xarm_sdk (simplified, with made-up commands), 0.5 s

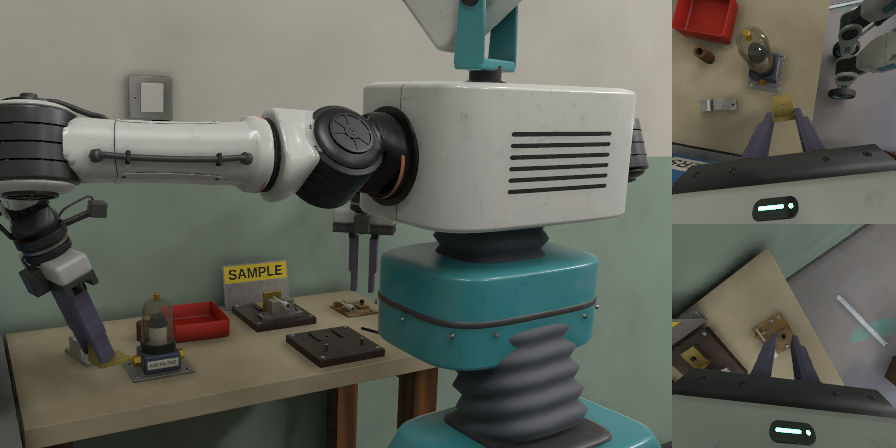R 575 -157 855, 0 0 -100, -68 -73 0, 26. L 396 435 877, 9 -36 -93, -97 -25 0, 39. Base. Camera -609 636 1249, 84 -51 -18, -52 -86 2
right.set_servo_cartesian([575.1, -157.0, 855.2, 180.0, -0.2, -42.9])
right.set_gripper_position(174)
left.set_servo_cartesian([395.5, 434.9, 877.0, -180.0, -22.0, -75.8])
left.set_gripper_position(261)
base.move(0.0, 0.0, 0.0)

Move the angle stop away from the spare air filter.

right.set_servo_cartesian([574.9, -157.0, 855.1, 180.1, 0.0, 7.2])
left.set_servo_cartesian([387.2, 416.6, 916.7, -179.8, -21.9, -97.7])
left.set_gripper_position(194)
base.move(0.1, -0.1, 0.0)
